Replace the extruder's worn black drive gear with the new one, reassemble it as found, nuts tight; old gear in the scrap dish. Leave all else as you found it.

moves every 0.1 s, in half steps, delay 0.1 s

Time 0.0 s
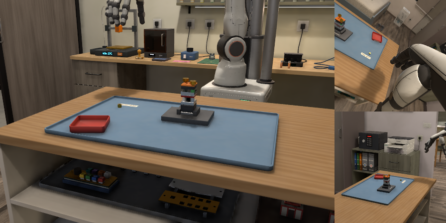C518 R463508576500600500458500409136t521485675i530648677m506649678r482650673l460647646e575450625

hold
B505500500
B516500500
R500500496 B527500500
B528500500
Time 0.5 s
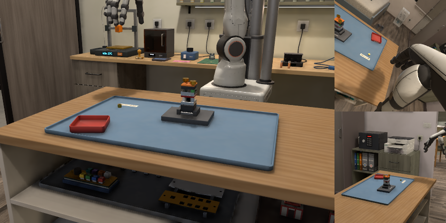C518 R462508572500600500458499409136t521484675i530648677m506649678r482650673l460647646e574450623

B516500500
R502498504
hold
hold
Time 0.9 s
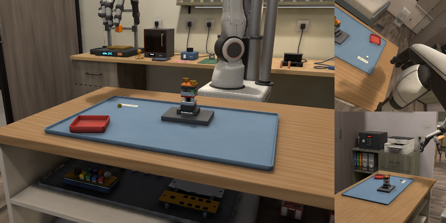C518 R459508566500600500458500409136t521484675i530649677m506649678r482650673l460647646e570450616

hold
hold
hold
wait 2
Ri498500500m500482499r500493501l500499500
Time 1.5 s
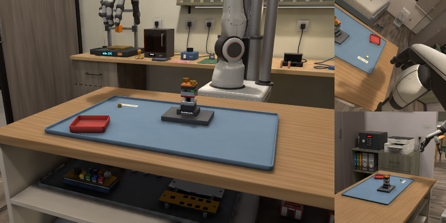C518 R459508566500600500458500409136t521484675i530649677m506649678r482650673l460647646e570450616

Ri495500500m500444486r500461498l502479508
Ri493500499m502421452r502417467l507436502
Ri494500499m503439433r503421431l510414467
Rm503473447r503457428l507437435
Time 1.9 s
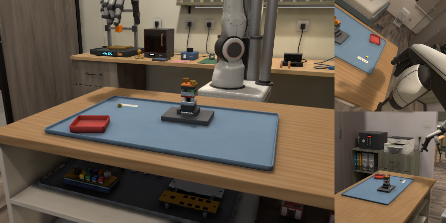C518 R459508566500600500458500409112t521484675i525648677m506588659r483600666l463617655e570450616

Rr501492459l503478442
Rr501500488l501499474
Rr500500497l500502493
Rl501500497
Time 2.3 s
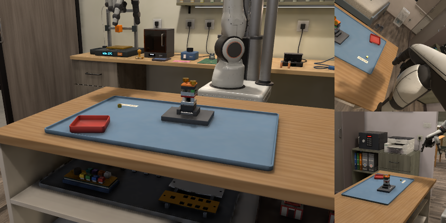C518 R459508566500600500458500409099t521484675i522648676m509561606r486557596l470555588e570450616

hold
Rl500500498
hold
R504500496500502500500t500504501i500489502
R512504483500508500500t500509501i500483502
R524506465500514500500t500512501i500483501l501500500
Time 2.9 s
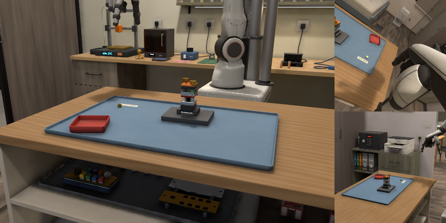C518 R459508566500600500456500410093t521487676i522641677m509561606r486557594l469555585e571450616

R538510446500524500500t500513500i500487500
R549514428500530502500t500512500i500487500
R552516422500534502500t500512500i500487500
R552516422500534502500t500513500i500487500
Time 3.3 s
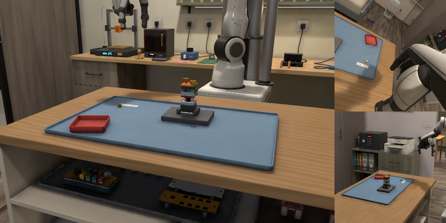C518 R468511552500600501440501420067t522503677i522621678m509561606r486557594l470555585e579451619

R550516422498532502500t500512500i500488500
R550516424498532502500t500511500i500488500
R548516426498532500500t500511500i500489500
R548514426498530500500t500510500i500496500
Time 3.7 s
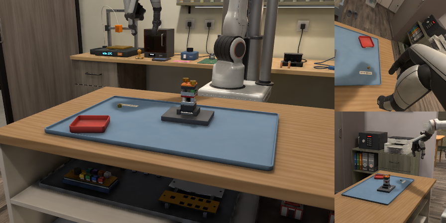C518 R479515535500600501421500438044t522518677i522605678m509561606r486557594l470555585e583451624

R548516426500532500500t500510500i500497500
R552516420500534500500t500499500i500499500
R552518418498534500500t501508499i501488498m500500498r500501498l500501498
R553518414498536500500t500502500i500499500m500501500r500501500l501500500
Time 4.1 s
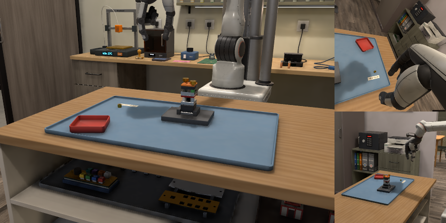C518 R488518520500600501410500456033t522527677i522601678m509561606r486557594l470555585e577451623

R555518416500538498500t499505500
R554518418500536498500t500507499i500496499m500501500r500499500l501500500
R553520416500536500500t501520496i502480495m500500496r500500496l500501497
R553522416500536498500t500502500i499499500m500499500r500500499l499500500
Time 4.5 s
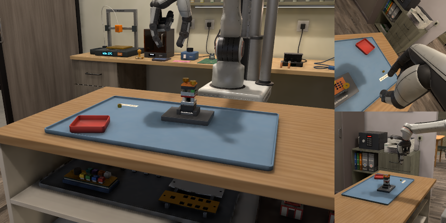C518 R502522499499600500401499487022t522535676i522595677m509562605r486557593l470556584e569451609

R552524418500534498500t499494501i498510502m500500502r500500501l500500501
R550528420500534498500t499489502
R550534422500534498500l501500501
R547540429500534498500
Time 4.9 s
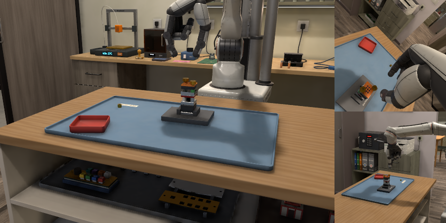C518 R514528480499600500401499514026t521533676i521599678m509562606r486557593l470556584e566456586

R534544444498528498500
R519542468498520498500
R507526489500512498500
R502510500
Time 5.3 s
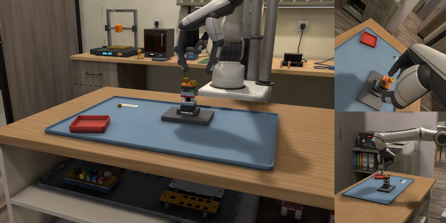C518 R520537470499600500406499533027t521532676i521600678m509562606r486557594l470556585e566465567

hold
hold
hold
hold
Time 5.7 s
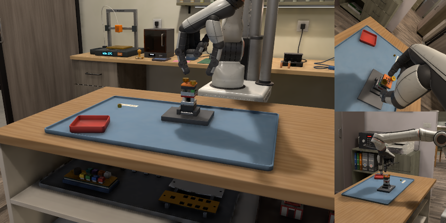C518 R521538470499600500406499534027t521532676i521600678m509562606r486557594l470556585e566466566

R498498502
R498496504
hold
R498498504
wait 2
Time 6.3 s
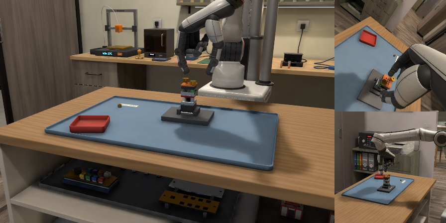C518 R520538470500600500406500534027t521532676i521600678m509562606r486557594l470556585e566466566

hold
R498502504
R497506506
R497508506
R499508506
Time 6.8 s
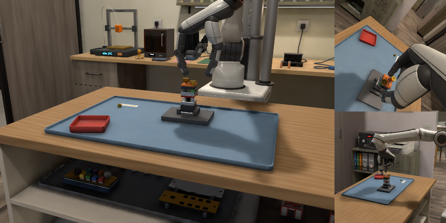C518 R520539470500600500406500534027t521532676i521600678m509562606r486557594l470556585e566466566

R498510504
R498510502
R498510502
R500510504
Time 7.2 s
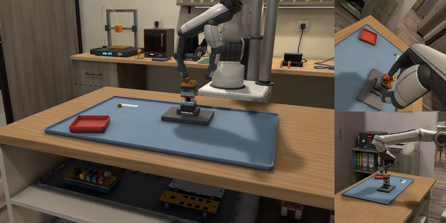C518 R520541471500600500406500534027t521532676i521600678m509562606r486557594l470556585e566466567

R500510504
R500508502
R498508502
R498508502
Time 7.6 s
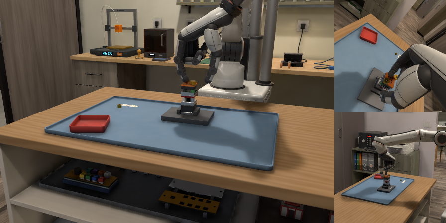C518 R520544471500600500406500534027t521532676i521600678m509562606r486557594l470556585e566466566

R498510502
R500510502
R500498502
hold
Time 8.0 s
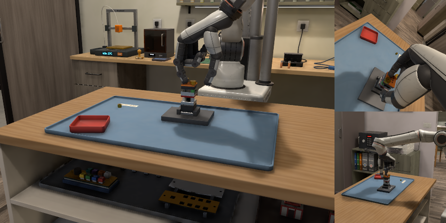C518 R520545471499600500406499534027t521532676i521599678m509562606r486557594l470556585e566466566

hold
hold
hold
hold
R498496504500500502500i500501501
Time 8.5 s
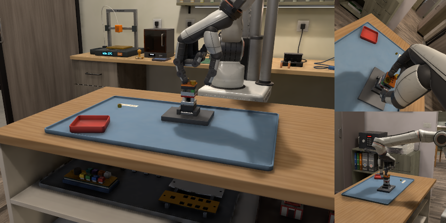C518 R520545471500600500406499534027t521532676i521600678m509562606r486557594l470556585e566466566

R494496505501500506500
R494496505503500508500
R494498505503500510500i500499499
R494500503503502510500
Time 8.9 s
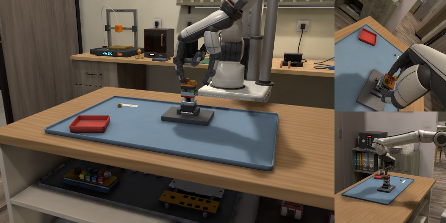C518 R519545471495600502406495534028t521532676i521601679m509562606r486557594l470556585e566466566

R494500503503502508500
R496500502
hold
hold
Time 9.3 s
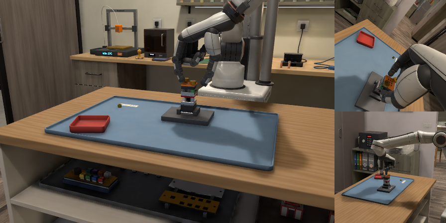C518 R518545471490599503407490535028t521532676i522600678m509562606r486557594l470556585e567467564

hold
Rt500504500i500497500
hold
Rt500504500i500497500
Rt500503500i500497500
Rt500503500i499497500
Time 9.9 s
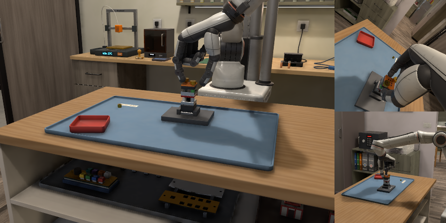C518 R518545471491599503407490535022t521537676i522597678m509562606r486557594l470556585e567467564

Rt500503500i499497500
Rt500503500i500496500
Rt500503500i500496500
Rt500503500i500496500
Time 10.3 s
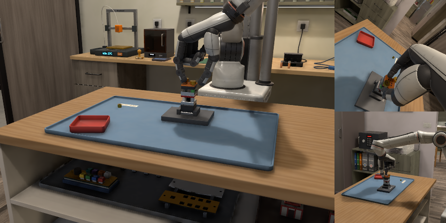C518 R518545471491599503407490535016t521540676i521593678m509562606r486557594l470556585e567467564

Rt500503500i500496500
Rt500503500i501496500
Rt500503500i501495500
Rt499503500i500496500
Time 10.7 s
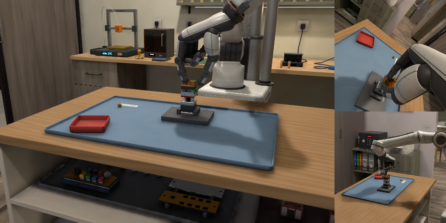C518 R518545471491599503407490535010t522544676i522588678m509562606r486557594l470556585e567467564

Rt500503500i500496500
Rt500504500i500496500
Rt500499500i500495500
Rt500501500i500499500
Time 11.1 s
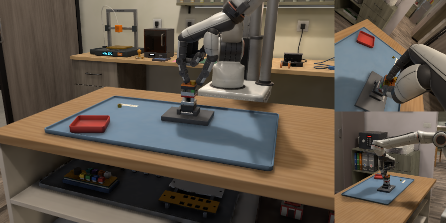C518 R518545471491599503407490535006t521546677i522584678m509562606r486557594l470556585e567467564

Rt500507498i501494498m500500498r500500499l500500499
Rt501515496i502488495m500499495r500500496l501500496
Rt502520494i503483494
Rm500500495r500500496l501501496
R498498502m500500495r500500496l501501496
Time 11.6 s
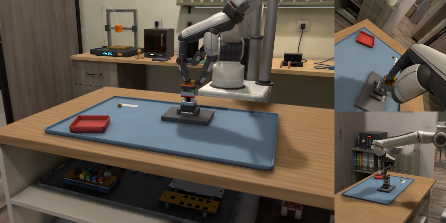C518 R518545471491599503407490535003t521547676i523582678m509562602r486557590l470556581e567467564

Rr500501496
Rm500500496r500501496l500501497
Rm500500496r500501496l500501497
R498500502500496500500
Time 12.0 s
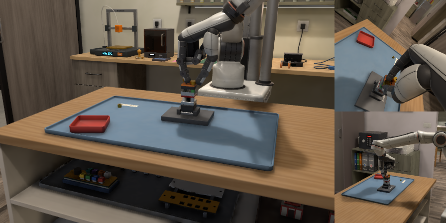C518 R518545471491599503407490535003t521547676i523581678m509562596r486557586l470557577e567467564

R498500502500492500500m500500496r499501496l500501497
R498498502500486500500
R498498502500480500500m500501497r499502498l500501498
R498500504498476500500
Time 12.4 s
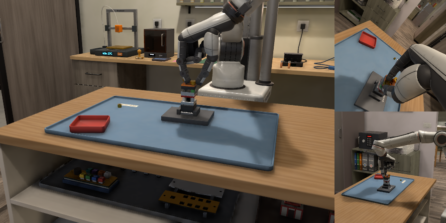C518 R518545471490599503405490531003t521547676i523582678m510562592r486558581l469558574e567466566

R498500504498472500500m500501498r500502499l500501499
R498500504500470500500
R498500502500470500500
R498500502498470500500
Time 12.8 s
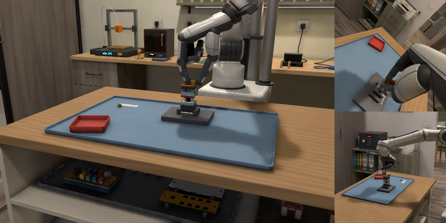C518 R518545471490599501401490508003t522548676i523581678m510564589r486560580l469560572e568461574

R496500502498470500500
R496500504498472500500
R498500504498470500500
R498500502500470500500
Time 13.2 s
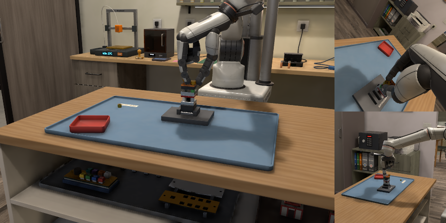C518 R517545471490599499402490486003t523548676i523581678m510564589r486560580l469560572e568458581

R496500502500470500500
R496500502498472500500
R498500502498476500500
R498500502498478500500
